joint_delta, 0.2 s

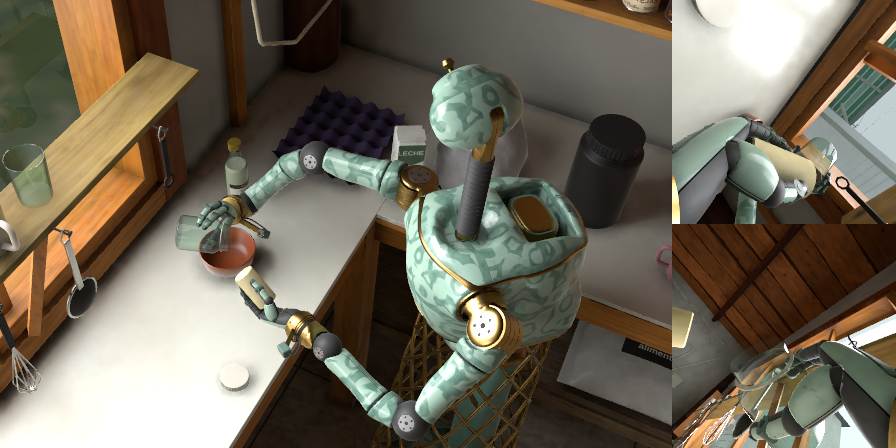R joints 94 46 23 59 -86 96 30, 512 -258 234, 74 68 -6, 1 8 100, 64, tips 13 1 105, 18 77 106, 4 78 106. L joints 45 17 116 97 29 13 19, 456 -119 211, 39 -70 60, -29 52 80, 34, tips 13 -18 104, 18 -62 105, 4 -67 105. Torso joints 770. Camera 678 933 1609, -24 -62 -75, -95 32 3

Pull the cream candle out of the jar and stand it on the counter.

R500500500500500500500485t502541493i499477499m500489499 L500500500500500500500485t504469489i499523492m500507498
